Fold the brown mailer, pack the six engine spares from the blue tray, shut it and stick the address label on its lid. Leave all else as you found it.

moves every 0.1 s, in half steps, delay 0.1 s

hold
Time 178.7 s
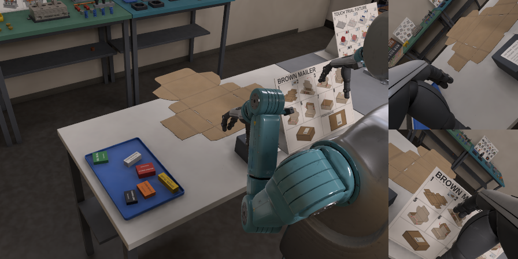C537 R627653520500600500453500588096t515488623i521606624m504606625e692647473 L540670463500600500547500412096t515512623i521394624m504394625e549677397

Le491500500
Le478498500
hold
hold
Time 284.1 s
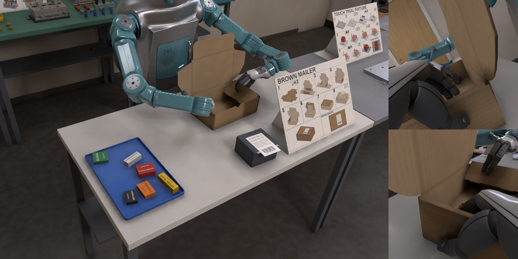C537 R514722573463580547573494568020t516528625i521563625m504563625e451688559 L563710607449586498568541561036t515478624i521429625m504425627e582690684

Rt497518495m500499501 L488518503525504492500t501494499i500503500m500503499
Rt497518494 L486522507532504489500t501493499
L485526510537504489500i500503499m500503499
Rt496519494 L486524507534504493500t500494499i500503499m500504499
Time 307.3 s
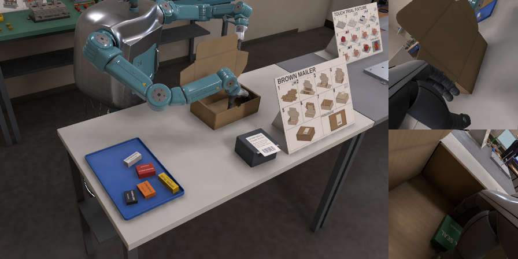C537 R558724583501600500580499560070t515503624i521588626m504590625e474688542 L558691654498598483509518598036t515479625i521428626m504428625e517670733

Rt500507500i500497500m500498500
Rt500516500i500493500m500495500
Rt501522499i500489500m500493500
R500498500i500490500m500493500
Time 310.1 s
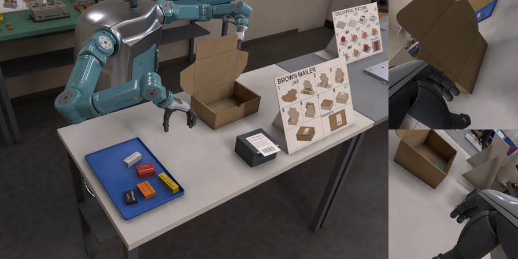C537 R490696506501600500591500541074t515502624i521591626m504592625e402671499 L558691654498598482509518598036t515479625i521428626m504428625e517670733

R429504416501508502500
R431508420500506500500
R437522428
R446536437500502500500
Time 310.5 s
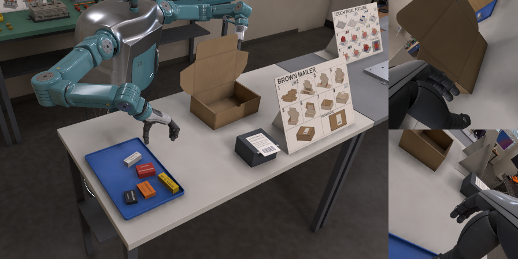C537 R475699489500600500593500538074t515502624i521591626m504592625e387651501 L558691654498598482509518598036t515479625i521428626m504428625e517670733

R453550443500502500500
R459554451
R473536471
hold
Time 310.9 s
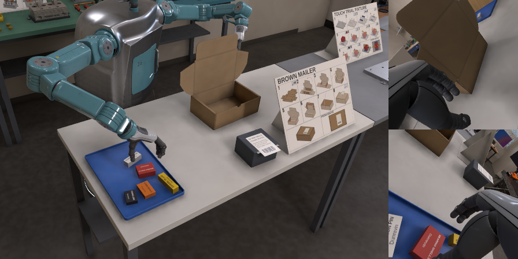C537 R467708479501600500593499537074t515502624i521591626m504592625e385646502 L558691654498598483509518598036t515479625i521428626m504428625e517670733

hold
R501500502
hold
hold
hold
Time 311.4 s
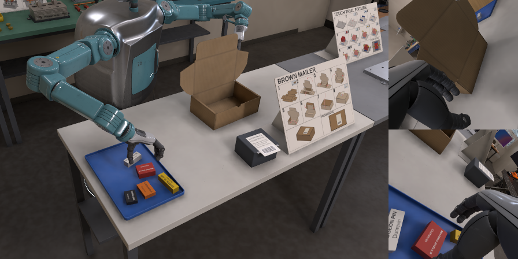C537 R466708479500600500593500537074t515502624i521591626m504592625e385646502 L558691654498598483509518598036t515479625i521428626m504428625e517670733

R501502502
hold
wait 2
R500528500
R501556502500502500500
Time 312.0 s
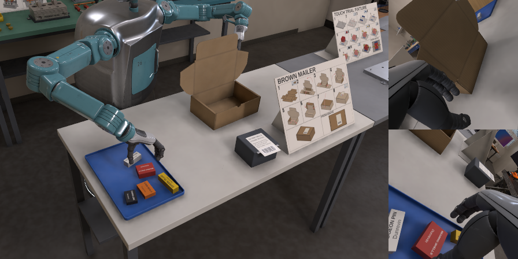C537 R467709479500600500593500537074t515502624i521591626m504592625e386647502 L558691654498598483509518598036t515479625i521428626m504428625e517670733

R501558502
R498542501
R500534500
R500532500
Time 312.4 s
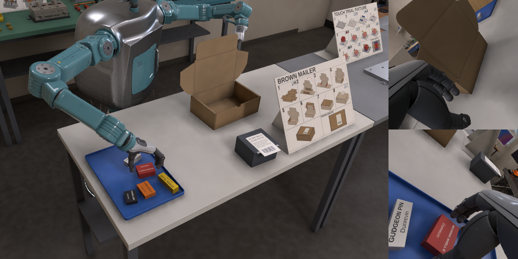C537 R467720480500600500593500536074t515502624i521591626m504592625e387652502 L558691654498598483509518598036t515479625i521428626m504428625e517670733

R500520500
hold
hold
Rt500503500i500499500m500497500
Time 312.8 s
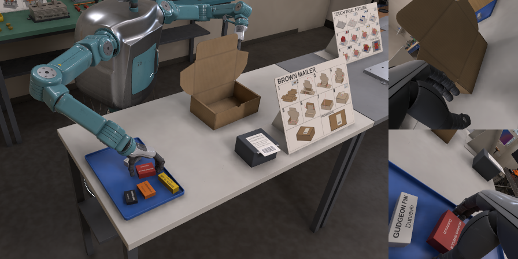C537 R467724480500600500593499536074t515502624i521591626m504592625e387653502 L558691654498598483509518598036t515479625i521428626m504428625e517670733

Rt500508500i500494500m500491500
Rt500512500i500490500m500488500
Rt500511500i500490500m500488500
Rt500510500i500490500m500502500
Rt500505500i500499500m500499500
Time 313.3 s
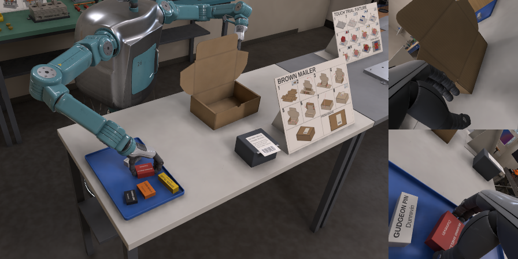C537 R467723480500600500593500536057t515510625i521582626m504582625e387653501 L558691654498598483509518598036t515479625i521428626m504428625e517670733

Rt501512499i500496499m500496499
Rt501518498i499491499m500493499
Rt501517498
Rt501519498i500487499m500491499
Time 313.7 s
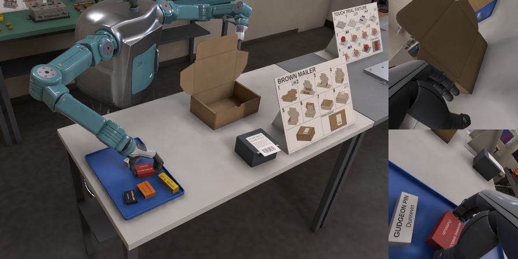C537 R466723480500600500593500536055t515512625i521582625m504582625e387653502 L558691654498598483509518598036t515479625i521428626m504428625e517670733

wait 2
Rt501519497
R500498500
R500476500
R504448503
R510424511
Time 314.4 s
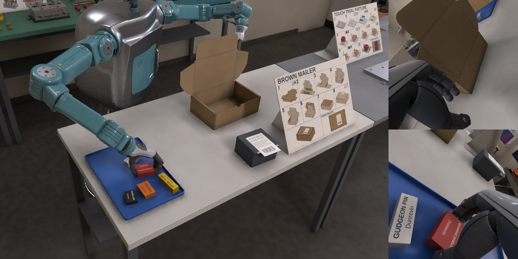C537 R467722480500600500593500536055t515512624i521581626m504581625e387652502 L558691654498598483509517598036t515479625i521428626m504428625e517670733

R516416519
R525416530
R535424541500498500500
R546446555500494500500
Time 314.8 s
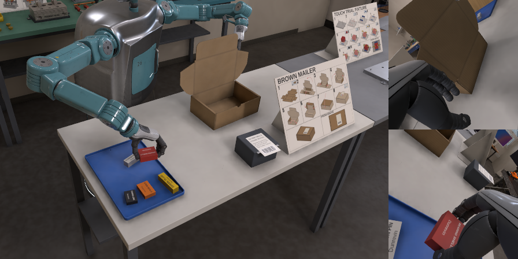C537 R471703485500600500593500536055t515512624i521581626m504581625e386646502 L558691654498598483509517598036t515479625i521428626m504428625e517670733

R556472566501494502500e540608485
R564490574502494499500e563624488
R572494581501494497500e574600493
R572498585500492500500e581572497
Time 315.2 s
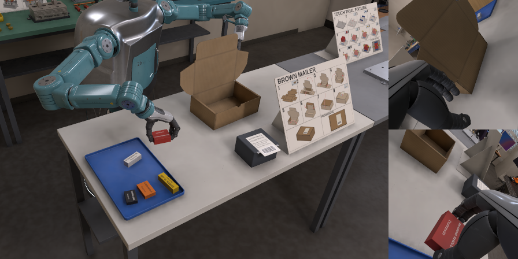C537 R483697499500600500591500540055t515512624i521581626m504581625e397669500 L558691654498598483509517598036t515479625i521428626m504428625e517670733

R572498585500492500500
R571500584500492500500
R571500584500492500500
R571500584502492499500
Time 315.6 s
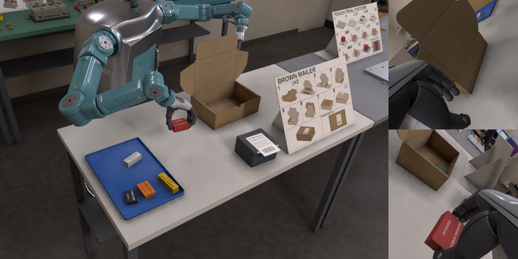C537 R497697515500600500589500545055t515512624i521581626m504581625e412677500 L558691654498598483509517598036t515479625i521428626m504428625e517670733

R571500584502492499500
R571500584499490498500
R568500583499490498500
R569500584502492499500
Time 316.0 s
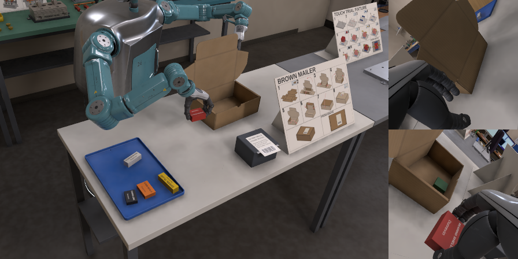C537 R513697533500600500586500551055t515512624i521581626m504581625e432682505 L558691654498598483509517598036t515479625i521428626m504428625e517670733

R571500584502494499500
R571498584499492498500
R570498582499492498500
R570500582499492498500
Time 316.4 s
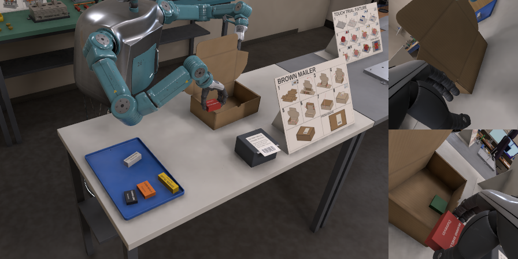C537 R530697554500600500583500556055t515512624i521581626m504581625e456683517 L558691654498598483509517598036t515479625i521428626m504428625e517670733

R566500577501492497500
R541500549
hold
R499500498500500500500
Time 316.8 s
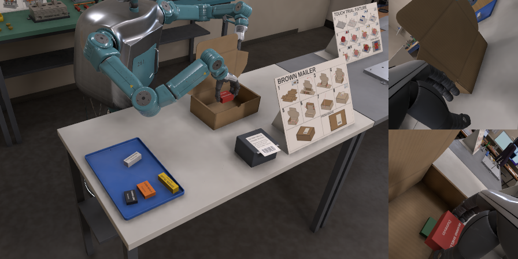C537 R541697567500600500580500560055t515512624i521581626m504581625e465681524 L558691654498598483509517598036t515479625i521428626m504428625e517670733

hold
R500500500
R500506500
R496536497
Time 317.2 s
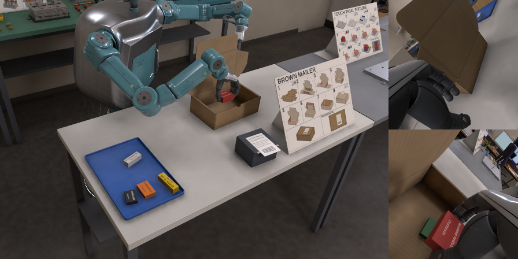C537 R541697566500600500580500560055t515512624i521581626m504581625e465681524 L558691654498598483509518598036t515479625i521428626m504428625e517670733

R494568496
R496586497
R497588499
R500574500
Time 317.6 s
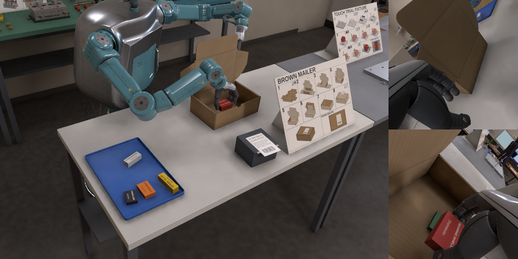C537 R540712566500600500580500560055t515512624i521581626m504581625e460690525 L558691654498598483509518598036t515479625i521428626m504428625e517670733

R500554500
R500538500
R500530500t500515498i499491499m501494499
R497530499t500506500i500498500m500499500
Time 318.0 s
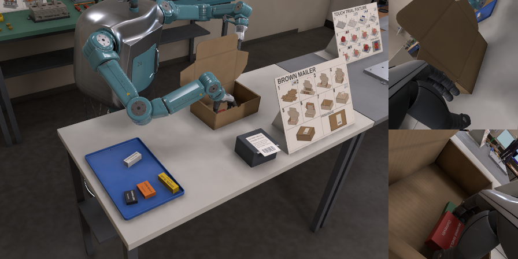C537 R540720566502600501580498560055t515511624i521580625m504580625e458693525 L557690654499598483509518598036t515479625i521428626m504428625e517670733

Rt500501500i500502500m500502500
R496528497t501500500i500503501m500503501
Rt501500500i500504501m500504501
Rt500499500i500505501m500504501
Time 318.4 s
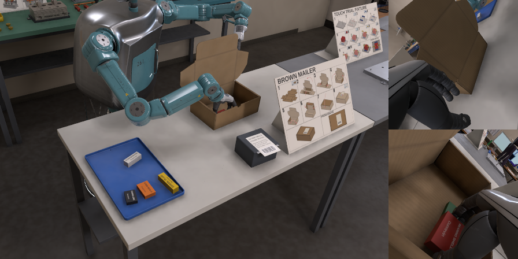C537 R540721566503600502580496560057t515508624i521580625m504581624e457694525 L557691654499598483509518598036t515479625i521428626m504428625e517670733

Rt500496500i500509501m500508501
Rt500493500i500513500m500512501
Rt500494500i500515500m500513501
Rt500498500i500516499m500511500
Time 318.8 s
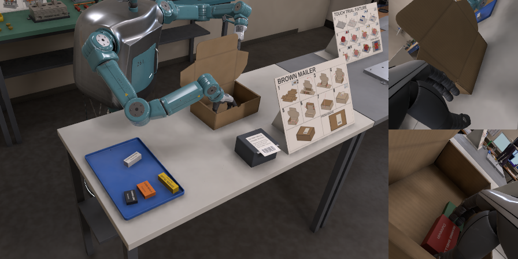C537 R540721566503600502580496560067t515503624i521582625m504587625e457694525 L557690654499598483509518598036t515479625i521428626m504428625e517670733

Ri499517499m500509500
Ri499514499
Rt500501500
Ri500496500
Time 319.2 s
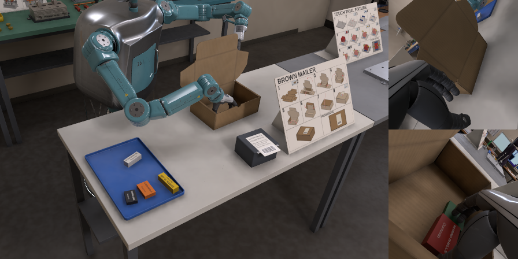C537 R540721566504600502580496560078t515502624i521600625m504591623e457694525 L557691654499598483509518598036t515479625i521428626m504428625e517670733

Ri501492501m499507503
Ri501492501
Ri500493501
R497518499m499508503
R497488499i500494500m499509503
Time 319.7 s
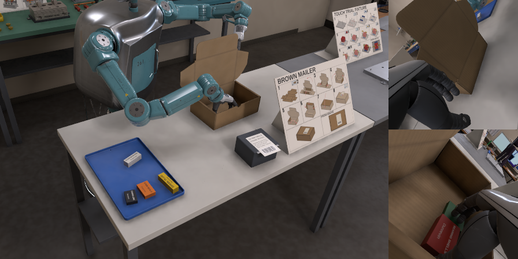C537 R540721566504600502580496560075t515502624i521594625m504590624e457694525 L557690654499598483509518598036t515479625i521428626m504428625e517670733

R499450498i500495500
R503418501i500499500m500502501
R498408501t500502500m501504499
R493420490498506501500t500507501i500498501m501500499
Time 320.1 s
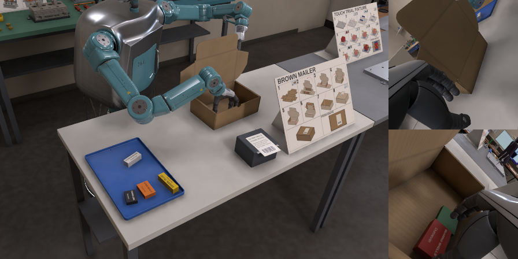C537 R540709566501600500580499560076t515502624i521589625m503598627e461687524 L558691654498598483509518598036t515479625i521428626m504428625e517670733

R485436478501512502500t500499500i500502500m500499499
R473458457501520502500t500498500m500492499
R462476439500528500500t500502500i500499500m500501500
R454492427500534500500t500511500i500493500m500501500e439498452
